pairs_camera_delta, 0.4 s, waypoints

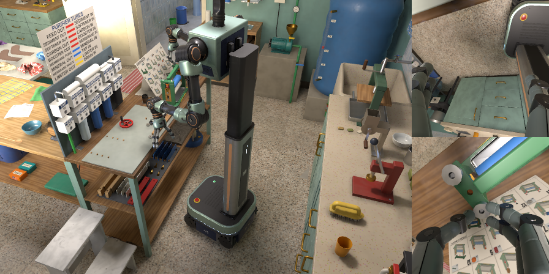R -237 -574 2428, 0 78 62, -75 42 -52, 15, tips 0 -16 145, 12 16 146, -12 16 146. L -247 24 1931, 21 93 30, 61 -36 71, 126, tips 0 75 145, 12 -74 147, -12 -74 147. Base. Camera 1293, -1 -78 -62

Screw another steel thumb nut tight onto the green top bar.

R: position x=-1 y=+1 z=+3 rotation rx=-0.4 ry=-41.8 rz=-33.6 grip=+1 thumb thumb_x=+0 thumb_y=-1 thumb_z=+0 index index_x=+0 index_y=+1 index_z=+0 middle middle_x=+0 middle_y=+1 middle_z=+0 | L: position x=+0 y=+0 z=+0 | base forward=+0 left=+0 turn_left=+0.0
